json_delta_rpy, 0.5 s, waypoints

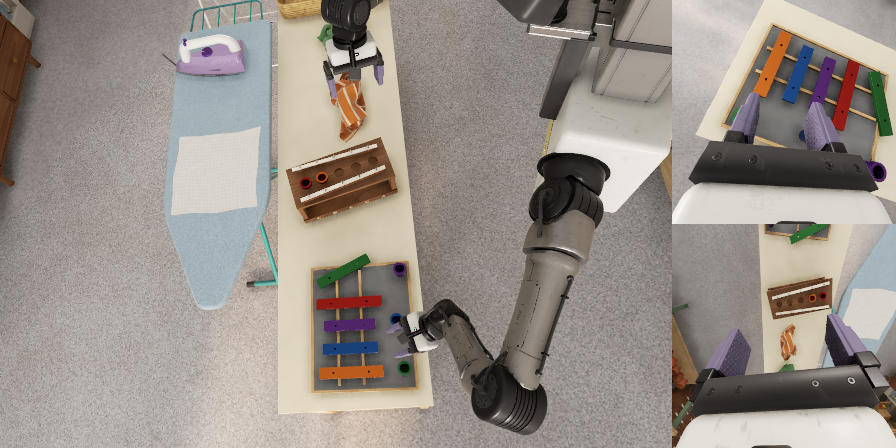R 515 69 600, -6 25 -97, 82 57 10, 94. L 313 528 157, 66 46 -59, 56 -83 -1, 56. Base. Camera 190 682 1483, 27 -30 -92, -93 -32 -17

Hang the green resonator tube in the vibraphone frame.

{"right": {"position": {"x": 0.0, "y": 0.0, "z": -0.1}, "rotation": {"roll": -0.1, "pitch": 0.0, "yaw": 0.0}}, "left": {"position": {"x": -41.0, "y": 46.0, "z": -26.5}, "rotation": {"roll": -0.9, "pitch": 1.3, "yaw": 2.0}}}
